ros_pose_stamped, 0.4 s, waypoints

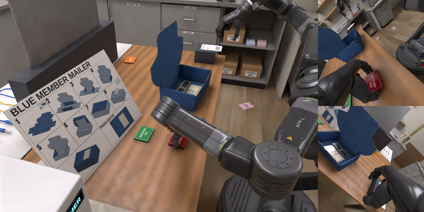R 429 -217 194, 0 0 -100, 94 34 0, 49, tips 15 14 124, 23 79 125, 6 79 125, -10 40 66, -21 39 59. L 398 366 17, 0 0 -100, -16 99 0, 55, tips 15 -11 124, 24 -81 125, 6 -81 125, -10 -41 66, -22 -39 59. Base. Camera 142 959 637, 40 -70 -59, -87 -49 0
right_pose: {position: {x: 0.4294, y: -0.2171, z: 0.1936}, orientation: {x: 0.576, y: 0.817, z: 0.001, w: 0.001}}
right_gripper: {position: 0.0495}
right_thumb: {thumb_x: 0.0152, thumb_y: 0.0144, thumb_z: 0.1243}
right_index: {index_x: 0.0233, index_y: 0.0786, index_z: 0.1251}
right_middle: {middle_x: 0.0063, middle_y: 0.0791, middle_z: 0.1250}
right_ring: {ring_x: -0.0098, ring_y: 0.0399, ring_z: 0.0662}
right_little: {little_x: -0.0211, little_y: 0.0394, little_z: 0.0593}
left_pose: {position: {x: 0.3983, y: 0.3660, z: 0.0168}, orientation: {x: -0.081, y: 0.997, z: 0.000, w: 0.001}}
left_gripper: {position: 0.0555}
left_thumb: {thumb_x: 0.0149, thumb_y: -0.0108, thumb_z: 0.1244}
left_index: {index_x: 0.0237, index_y: -0.0810, index_z: 0.1254}
left_middle: {middle_x: 0.0063, middle_y: -0.0815, middle_z: 0.1254}
left_ring: {ring_x: -0.0098, ring_y: -0.0407, ring_z: 0.0656}
left_little: {little_x: -0.0216, little_y: -0.0389, little_z: 0.0593}
base: {forward: 0.0000, left: 0.0000, turn_left: 0.000}

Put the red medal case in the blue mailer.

right_pose: {position: {x: 0.4295, y: -0.2170, z: 0.1936}, orientation: {x: 0.576, y: 0.817, z: 0.001, w: 0.001}}
right_gripper: {position: 0.0493}
right_thumb: {thumb_x: 0.0153, thumb_y: 0.0143, thumb_z: 0.1243}
right_index: {index_x: 0.0233, index_y: 0.0782, index_z: 0.1251}
right_ring: {ring_x: -0.0099, ring_y: 0.0398, ring_z: 0.0661}
right_little: {little_x: -0.0208, little_y: 0.0394, little_z: 0.0593}
left_pose: {position: {x: 0.3980, y: 0.3661, z: 0.0233}, orientation: {x: -0.081, y: 0.997, z: 0.000, w: 0.001}}
left_gripper: {position: 0.0384}
left_thumb: {thumb_x: 0.0162, thumb_y: -0.0261, thumb_z: 0.1233}
left_index: {index_x: 0.0227, index_y: -0.0728, index_z: 0.1252}
left_middle: {middle_x: 0.0064, middle_y: -0.0733, middle_z: 0.1242}
left_ring: {ring_x: -0.0097, ring_y: -0.0407, ring_z: 0.0605}
left_little: {little_x: -0.0205, little_y: -0.0401, little_z: 0.0559}
base: {forward: 0.0001, left: 0.0002, turn_left: 0.000}
